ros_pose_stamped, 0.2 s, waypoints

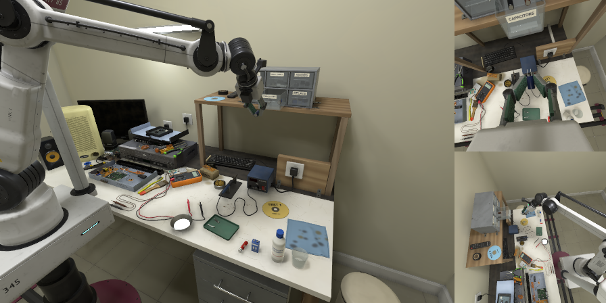R 606 558 448, 3 62 -79, 100 -6 -1, 16. Camera 841 -200 664, -39 81 -43, 91 42 -2
pose: {position: {x: 0.6065, y: 0.5582, z: 0.4485}, orientation: {x: -0.689, y: -0.647, z: -0.236, w: 0.226}}
gripper: {position: 0.0155}

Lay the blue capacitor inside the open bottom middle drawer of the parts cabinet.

pose: {position: {x: 0.6141, y: 0.5983, z: 0.5120}, orientation: {x: -0.669, y: -0.658, z: -0.246, w: 0.240}}
gripper: {position: 0.0005}
